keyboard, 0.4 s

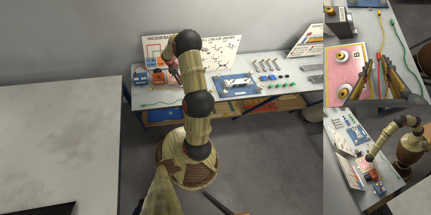R 180 795 631, 51 83 -21, -8 -20 -98, 30. Camera 865, 0 91 42, 100 0 0

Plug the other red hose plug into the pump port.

> d14 f21 s9 x6
